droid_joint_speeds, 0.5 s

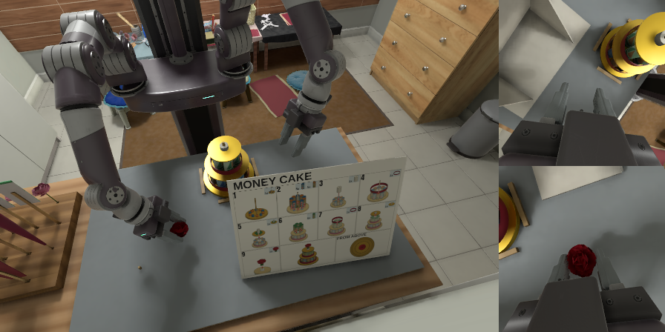R joints 0 44 33 60 39 44 -106, 571 -88 84, 11 44 -89, 98 -21 1, 45. L joints 21 16 26 91 27 50 -107, 463 262 217, 13 -32 -94, -93 -37 0, 44. Torso joints 673. Base. Camera 868 65 725, -58 11 -81, 23 97 -3

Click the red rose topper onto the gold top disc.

[-0.18, -0.60, 0.10, 0.45, 0.00, -0.05, 0.18, 0.52, 0.00, 0.00, 0.00, 0.00, 0.00, 0.00, 0.00, 0.53, 0.000, 0.000, 0.000, 0.000]
